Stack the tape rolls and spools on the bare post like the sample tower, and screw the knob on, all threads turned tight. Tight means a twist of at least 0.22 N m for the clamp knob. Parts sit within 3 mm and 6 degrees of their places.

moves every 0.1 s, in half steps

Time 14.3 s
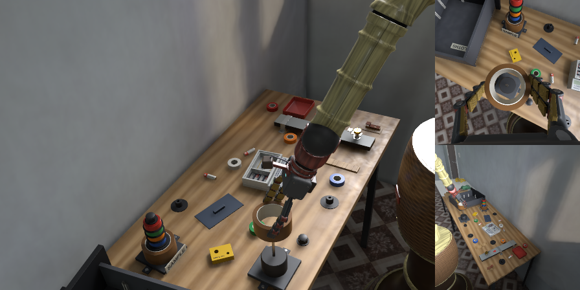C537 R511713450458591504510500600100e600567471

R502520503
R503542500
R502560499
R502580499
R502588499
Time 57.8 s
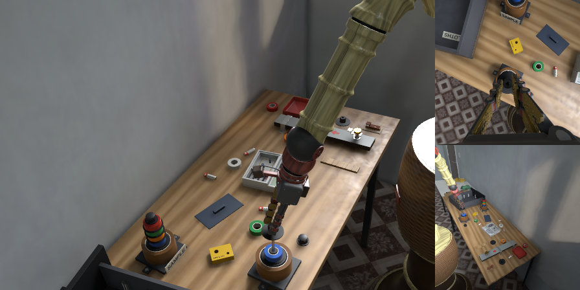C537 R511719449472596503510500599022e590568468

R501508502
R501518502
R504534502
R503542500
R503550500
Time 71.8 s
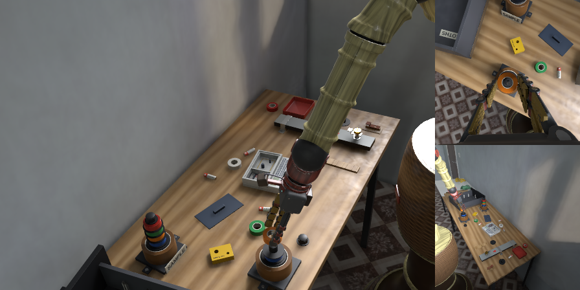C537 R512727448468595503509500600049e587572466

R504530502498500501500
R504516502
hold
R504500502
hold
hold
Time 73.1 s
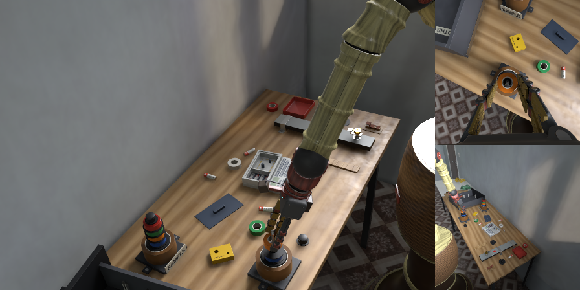C537 R512732449468595503509500600049e585576466

hold
R503498500500502500500
R503500500
R504504502
R504508502
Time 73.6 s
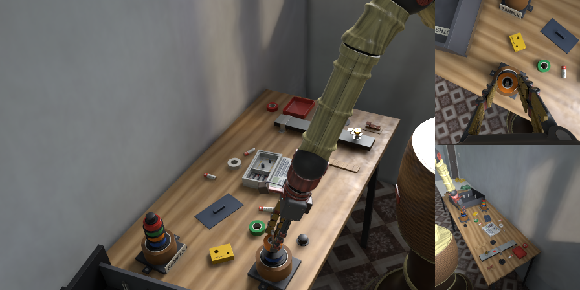C537 R512733449468595503510500600049e584576466

R502508503
R504508502
R503506500
R503506500
R504508502
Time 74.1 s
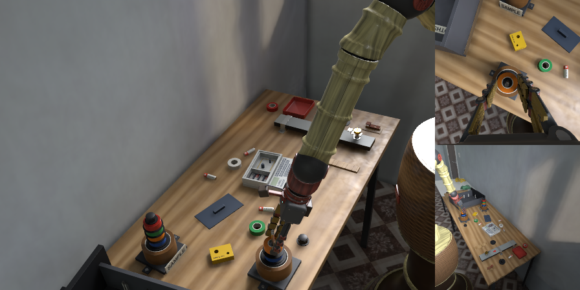C537 R512736449468595503510500600049e583578465

R504508502
R501506502
R504508502
R504508502
R503506500
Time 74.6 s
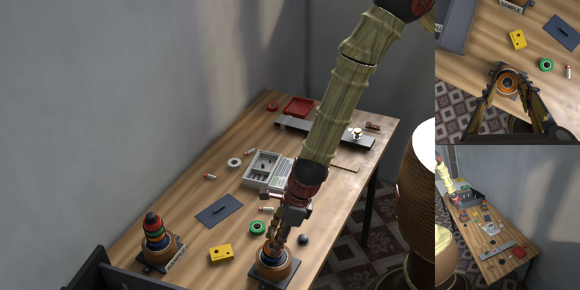C537 R512738449468595503510500600049e582581465

R504496502
hold
hold
hold
hold
hold
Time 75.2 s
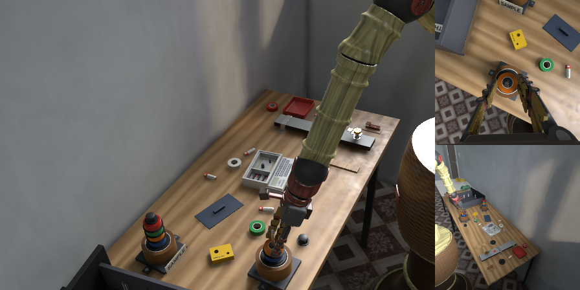C537 R512738449468595503510500600049e582580465

R501498502500500500517
hold
hold
hold
hold
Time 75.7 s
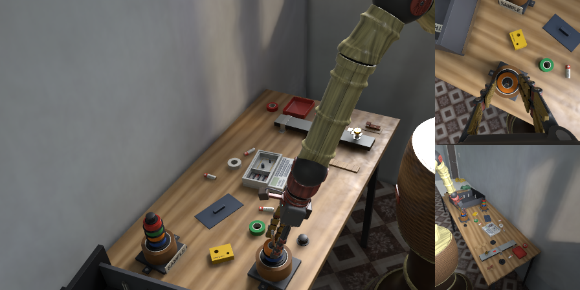C537 R512738449468595503510500600060e582580465

hold
hold
hold
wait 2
R504486502
R504470502
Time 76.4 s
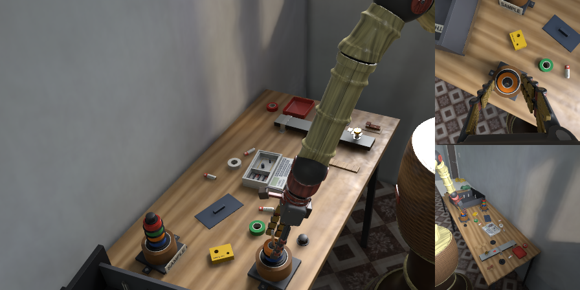C537 R512736449468595503510500600066e582580465

R504446502
R504426502
R506416511500502500500
R511420524500504500500
R522436554500510500500
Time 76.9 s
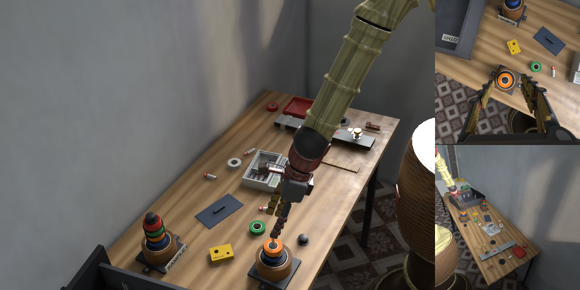C537 R513717452467595504512500599066e592567469

R530454581500516500478
R537472600500518500500
R541486605500520500500
R542494607502522499500
R541496608502524499500
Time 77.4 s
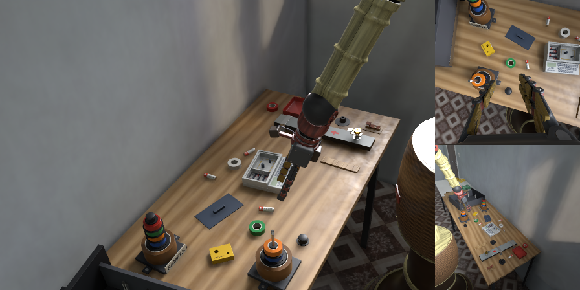C537 R523712480469595509530501595055e601560482

R539498606502524499500
R542498607502524499500
R542496607502526499500
R541496608502526499500
R541498608502528499500
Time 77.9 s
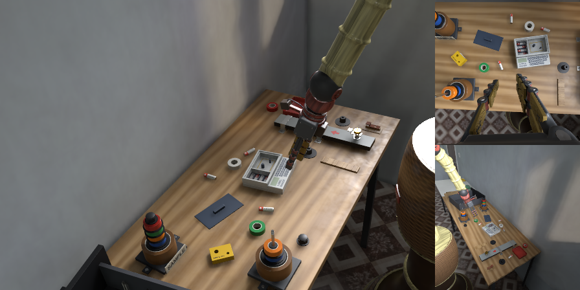C537 R534712509472595515551501586044e607557493

R541502608502528499500
R541502608502528499500
R541506608502528499500
R539512606502528499500
R539518606502528499500
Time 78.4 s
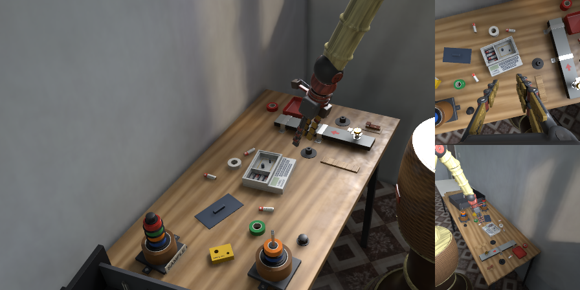C537 R544715537478595521571501570044e608558505

R538524605502528499500
R539532602503526498500
R535542597504524499500
R533554591503524500500
R530566581503520500500
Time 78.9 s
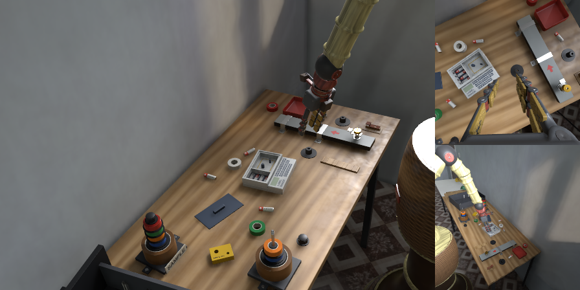C537 R553728563484595525585501552044e605567520

R526578566503516500500
R520584548503512500500
R513584530503508500500
R507568515503504500500
R501548504
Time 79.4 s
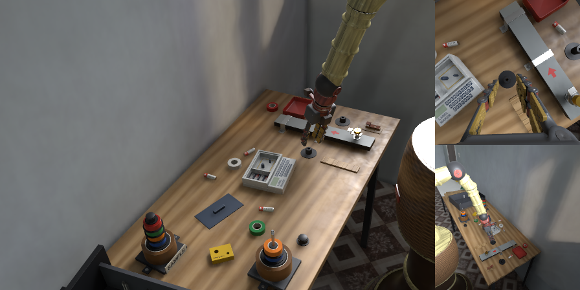C537 R557749574486595527589500545044e602587529

R500528500
R500514497
R500504497
hold
R502498499
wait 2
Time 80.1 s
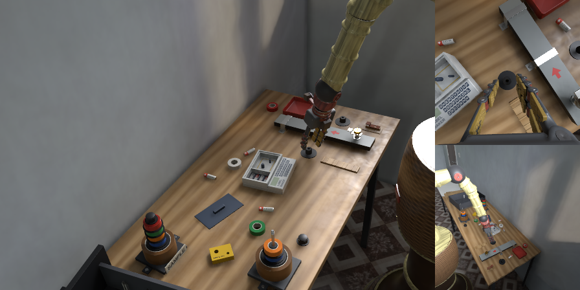C537 R557753574486595528589500545044e602592529

hold
R502498496
R501498494
hold
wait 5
R500506500
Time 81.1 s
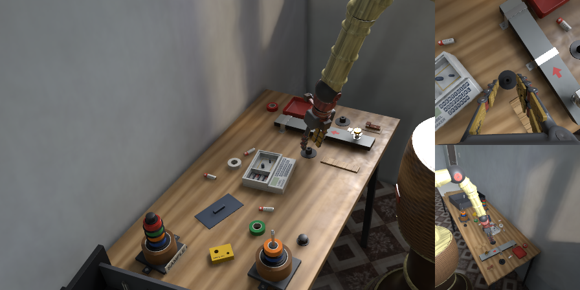C537 R557753573486595528589500545044e602592529

R500514503
R500522503
R499524506
R500520503
R501510502
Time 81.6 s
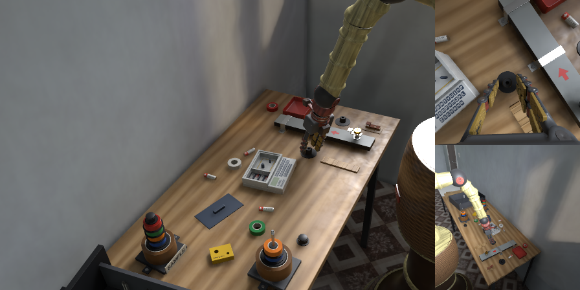C537 R556759575486595528589500545044e601598530

R502502499
hold
hold
R502496499500500500469
hold
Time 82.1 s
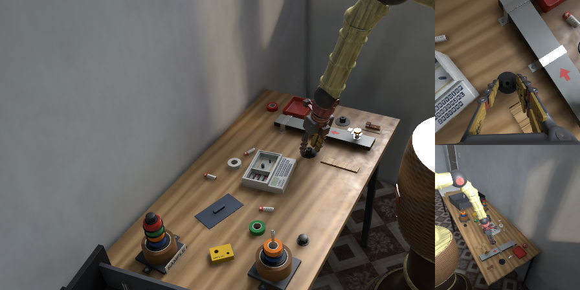C537 R556760575486595528589500545044e601598530

hold
hold
hold
hold
hold
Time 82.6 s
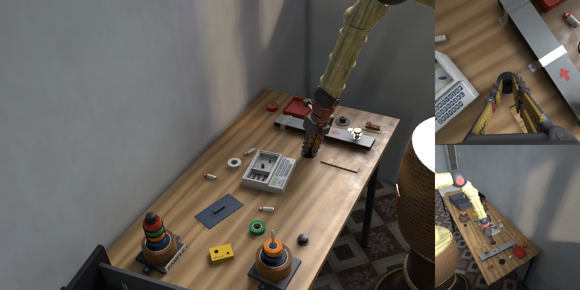C537 R556760575486595528589500545023e601598530

hold
hold
hold
hold
hold
R502486499
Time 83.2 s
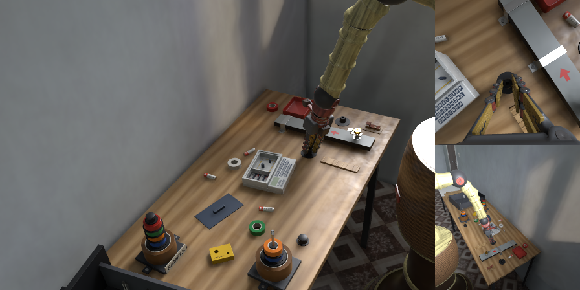C537 R556760575486595528589500545022e601598530

R502470496
R501446494
R499426488500498500500
R494406479500494500500
R491398466499492498500
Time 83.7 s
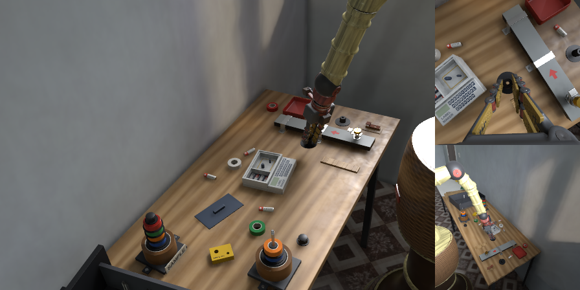C537 R556744573485595528588500547022e603584527

R485400451499490498500
R481410439499486498500
R475420426499482498500
R472430415499480498500
R470444406500478500500
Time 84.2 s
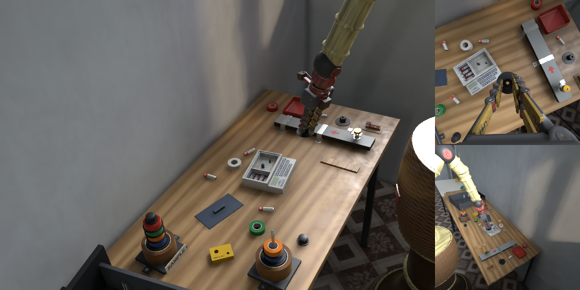C537 R549720556482595526581499558022e606562516

R468456401498476501500
R466466397498474501500
R465474396497472500500
R462484393497472500500
R464490391497472500500
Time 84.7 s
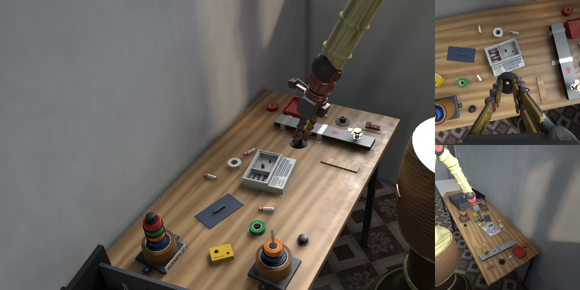C537 R540712528477595521565499576022e609556502

R464494391497472500500
R465496393498472501500
R465500393498472501500
R465500393497472500500
R463500394497474500500
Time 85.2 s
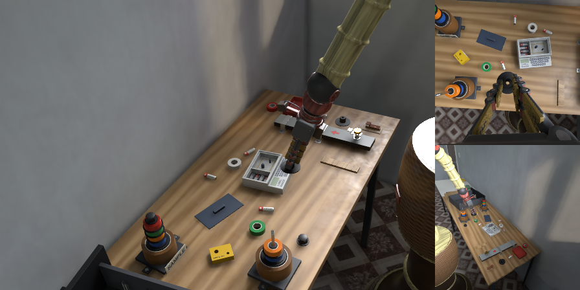C537 R530711499473595515544499590022e605557490

R462500393498474501500
R463500394498476501500
R465500393497476500500
R463500394497476500500
R463502394498478501500
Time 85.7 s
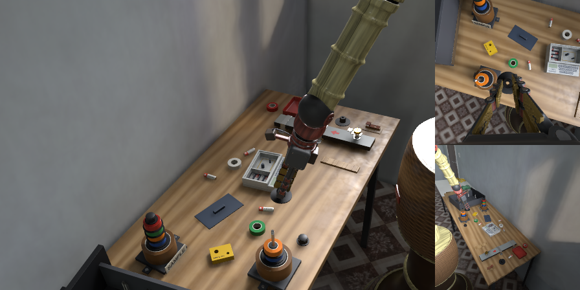C537 R519711470470595508524499597022e599560479

R467504402498480501500
R473510412497482500500
R478514433496488501500
R487516457497492502500
R494514479498496501500
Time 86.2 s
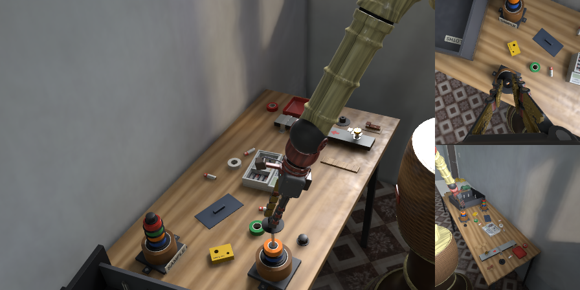C537 R512714450469595504511500599022e593565470

R499510493
hold
R503500500
hold
hold
hold
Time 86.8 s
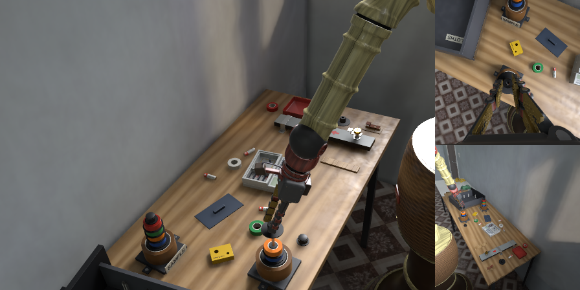C537 R511716448469595503510500599022e592566469

hold
R504496505
hold
R504496505
R502496503
hold
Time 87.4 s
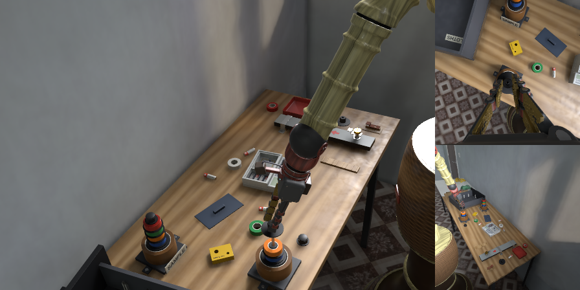C537 R512716449469595503510500599022e592566469

hold
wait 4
R503498500
R503502500
R503506500
R503506500
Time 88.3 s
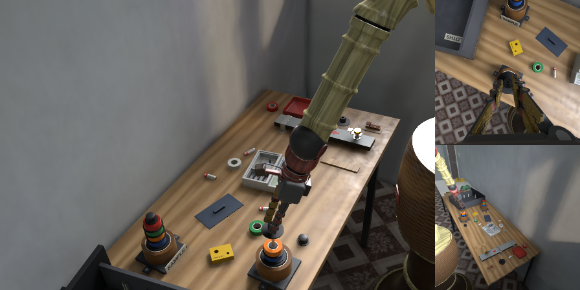C537 R512718449469595503510500599022e591567468

R501506502
R502504503
hold
hold
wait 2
R503506500
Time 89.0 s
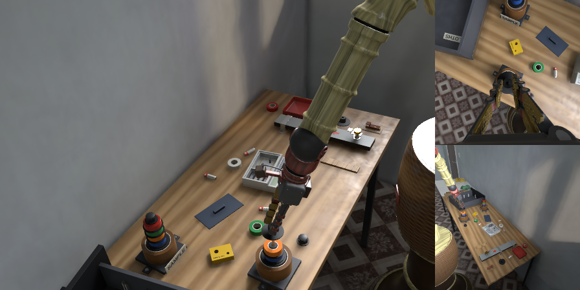C537 R512719449469595503510500599022e591568468

R503518500
R501534502
R501544502
R504542502
R504532502
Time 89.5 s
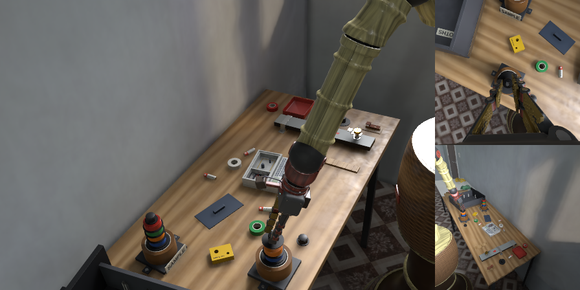C537 R511729449469595503510500599022e585573466

R504520502
R504512502
hold
hold
hold
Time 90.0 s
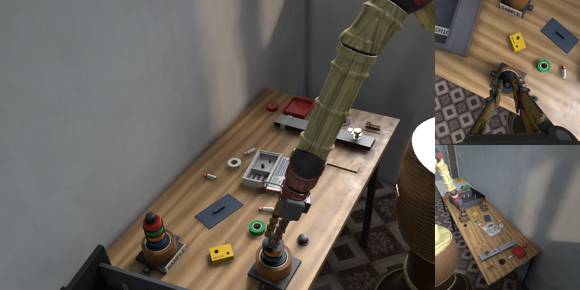C537 R512732449469595503510500599022e583576465

hold
R501498502500500500516
hold
hold
hold
hold
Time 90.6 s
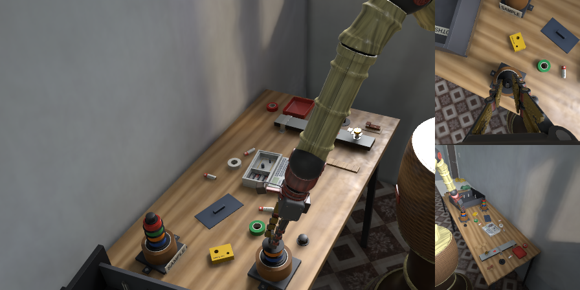C537 R511732449469595503510500599026e583576465

hold
hold
hold
hold
hold
R504486502
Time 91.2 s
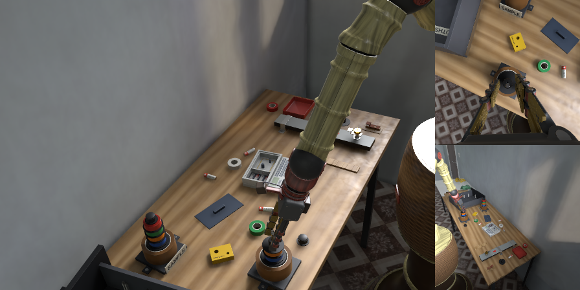C537 R511732449469595503510500599039e583576465

R504472502
R504448502
R504430505
R499420518500504500500
R494428538500508500533
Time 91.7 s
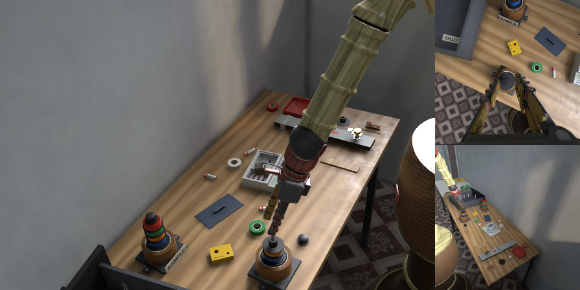C537 R511716451469595504512500599039e591567469

R486454567500514500500
R482486590500518500500
R479514600501520502500
R482534598501520502500
R487558584501518502500
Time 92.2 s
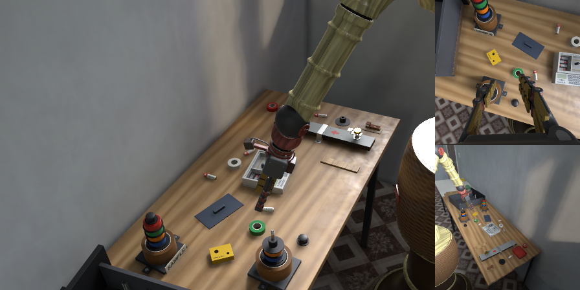C537 R506718475470595508528500596062e589567479

R488576570501514502500
R493592553501510502500
R494598538501508502500
R498596524
R501586514501502502500
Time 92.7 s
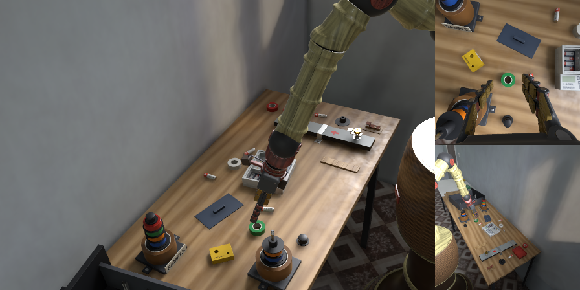C537 R503744486471595511535500594072e574583484

R504566505
R504546502
R504528499
R503514500
R503504500
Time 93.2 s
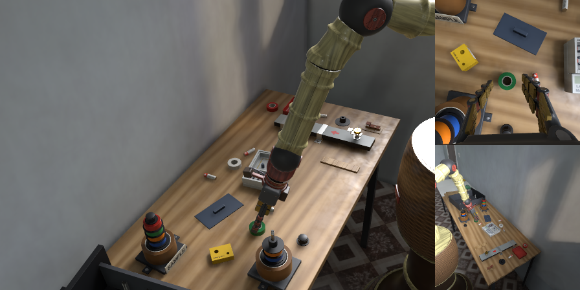C537 R503754487470595512535500594072e571594484

R503500500
hold
hold
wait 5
R501506502
R501514502
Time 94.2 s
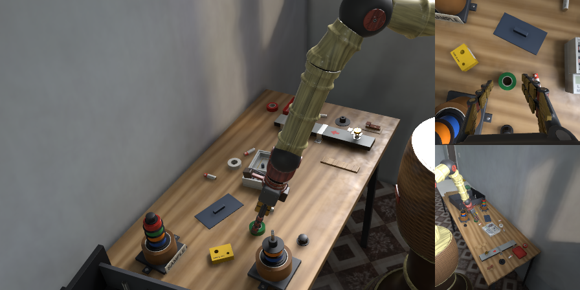C537 R503754487470595512535500594072e571595483

R501520502
R500520503
R501516502
R501508502
hold
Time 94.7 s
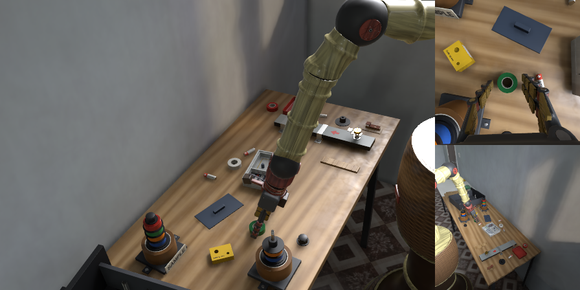C537 R502760487470595512535500594072e569600483

R503498500
R503498500500500500470
hold
hold
hold
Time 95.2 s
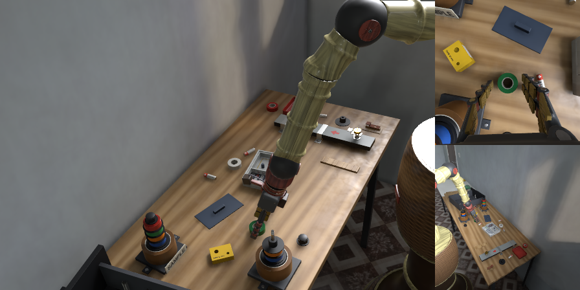C537 R502760487470595512535500594070e569600483

hold
hold
hold
hold
hold
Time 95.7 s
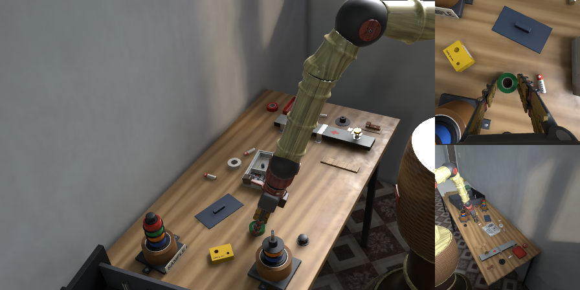C537 R502760487470595512535500594049e569600483

hold
hold
R504498502498500501490
hold
hold
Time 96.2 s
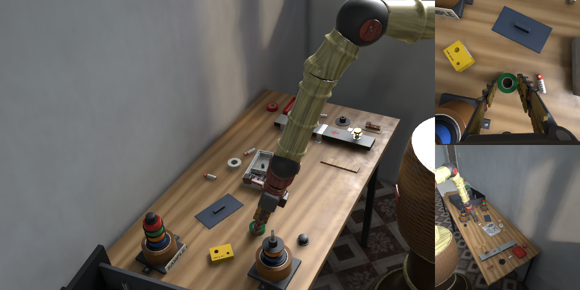C537 R502760487470595511535500594049e569600484

hold
hold
hold
hold
R503486500500500500500
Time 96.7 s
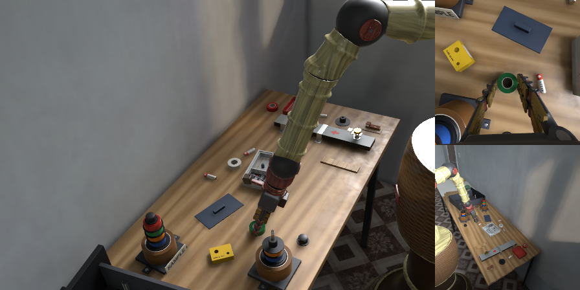C537 R502760487470595511535500594049e569600484

R503472500
R503446500
R506426498
R507404492500498500500
R507396487500496500500
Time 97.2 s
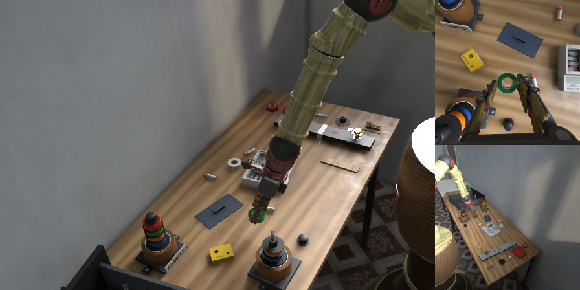C537 R502741485469594511534500594049e573586483

R509392475500494500500
R513398465500494500500
R516404449500490500500
R520414434499486498500
R523432419499484498500
